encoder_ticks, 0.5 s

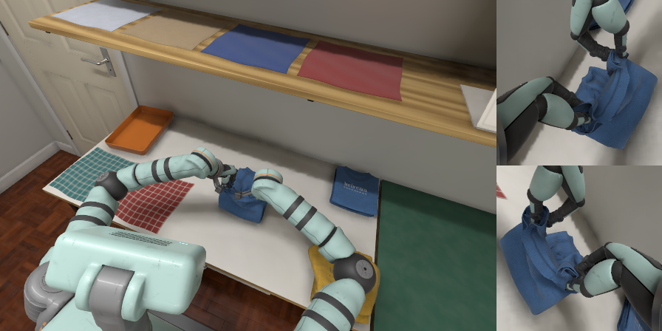R joints 95 46 -59 98 90 -93 79, 599 -39 941, 0 0 -100, 93 36 0, 1, tips 14 30 105, 18 44 104, 4 44 106. L joints 86 46 -47 101 89 -102 77, 597 68 939, 0 1 -100, -93 36 1, 0, tips 13 -33 105, 18 -43 106, 4 -42 105. Torso joints 145. Base. Camera 103 -170 1641, 64 22 -74, 38 -92 5
3130,2576,1376,3165,3071,993,2941,1,14,30,105,18,44,104,4,44,106,3022,2570,1518,3196,3065,885,2921,0,13,-33,105,18,-43,106,4,-42,105,145,0,0,2048

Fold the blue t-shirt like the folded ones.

3125,2511,1387,2999,3032,1055,2809,0,18,71,80,15,21,91,4,29,97,3029,2512,1528,3034,3009,958,2783,0,19,-73,78,15,-15,88,4,-30,97,145,0,0,2048
